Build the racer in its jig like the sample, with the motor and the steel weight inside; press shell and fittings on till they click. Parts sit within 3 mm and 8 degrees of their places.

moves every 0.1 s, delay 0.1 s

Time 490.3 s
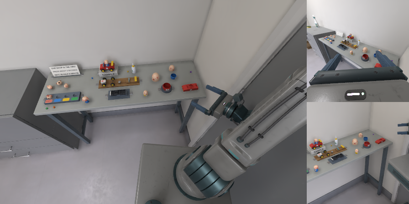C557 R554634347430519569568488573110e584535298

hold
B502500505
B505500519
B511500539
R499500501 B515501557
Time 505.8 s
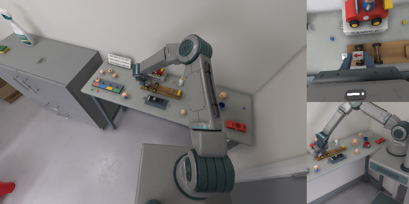C557 R487691411513591540595500469033e536579352

R500500500500500500490
R500500500500500500490
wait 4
R500492500
R501484498
R506475490
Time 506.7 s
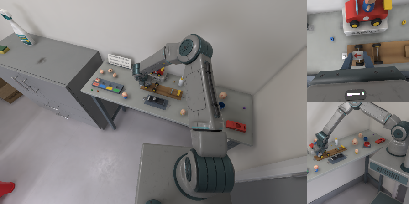C557 R487688410513591540595500469033e536577351

R512474480
R521478468
R526487457e520469483
R530495451
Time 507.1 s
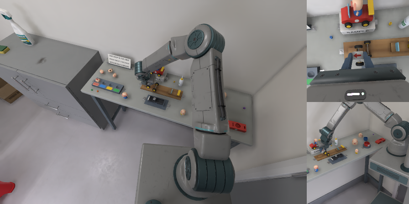C557 R493680401513591540595500469033e540567347

R529499451499500500500
R529502451
R527506454
R522513464
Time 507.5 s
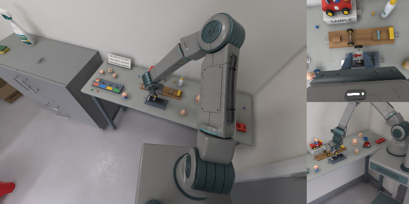C557 R505680382513591540595500469033e547557340

R514518477e509509506
R507515490e506510507
hold
hold
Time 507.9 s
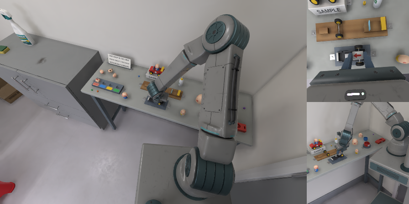C557 R510685374513591539595500469033e550558341

R499499499
hold
R500500499
R500502499
R501505499
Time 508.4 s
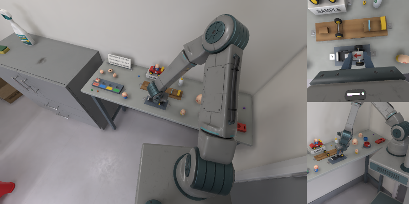C557 R510685373513591539595500469033e550558341

R501509499
R500510499
R500509500
R500506501
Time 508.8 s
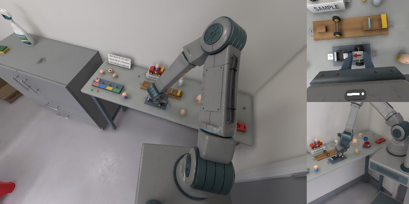C557 R510688373513591539595500469033e550560343

R501505500
R500504500
hold
hold
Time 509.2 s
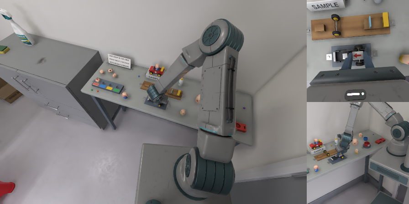C557 R510690373514591539595499469033e550562344

R500501500500500500510
R500500500500500500509
hold
hold
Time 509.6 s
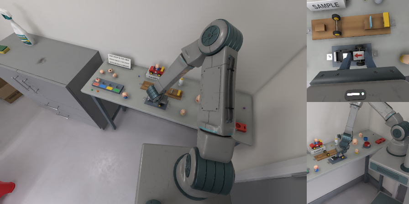C557 R510690373514591540595499469040e550562344

hold
hold
R502493500
R501486502
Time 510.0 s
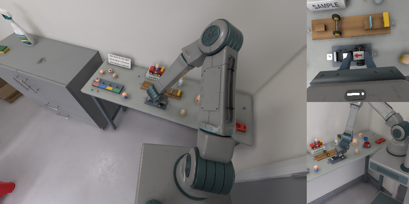C557 R510689373513591539595499469042e550562343

R494482514
R486486529
R479492544499500500500
R478498549
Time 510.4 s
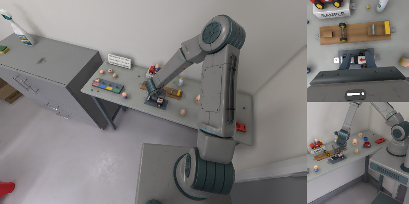C557 R505684383514591539595499469042e547559342

R481504543499500501500e492521514
R486508531e495521513
R493507517
R497503506
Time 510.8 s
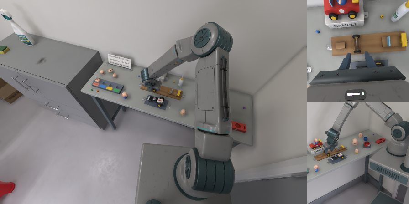C557 R499686396513592538595499469042e544567347

hold
hold
hold
R501505500
R503510500
